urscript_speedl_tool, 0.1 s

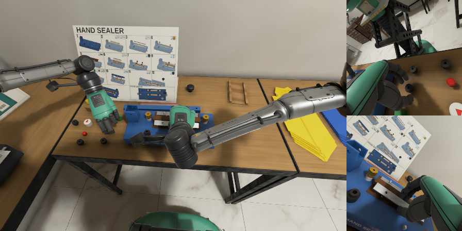R 6 427 298, 1 94 34, 6 -34 94, 15, tips 15 32 125, 23 62 125, 6 61 126, -10 43 56, -22 42 51. L -255 461 314, 0 100 0, -49 0 87, 33, tips 16 -22 125, 24 -71 125, 7 -70 125, -10 -40 66, -21 -39 60. Base. Head 4 43. Camera 496, -1 79 62, 100 1 0

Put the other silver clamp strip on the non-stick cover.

speedl(in_tool([0.000, 0.000, 0.000, 0.00, 0.00, 0.00]), a=5) # right
rq_move(211) # right
set_thumb([0.000, -0.011, 0.001]) # right
set_index([0.000, 0.000, 0.000]) # right
set_middle([0.000, 0.000, 0.000]) # right
set_ring([0.000, 0.000, 0.000]) # right
set_little([0.000, 0.000, 0.000]) # right
speedl(in_tool([0.000, 0.003, 0.033, 0.00, 0.00, 0.00]), a=5) # left
rq_move(184) # left
set_thumb([-0.004, -0.030, -0.005]) # left
set_index([0.000, 0.019, 0.000]) # left
set_middle([0.000, 0.020, 0.000]) # left
set_ring([0.000, 0.000, 0.000]) # left
set_little([0.000, 0.000, 0.000]) # left
set_base([0.000, 0.000, 0.00])
set_head([0.00, 0.00])
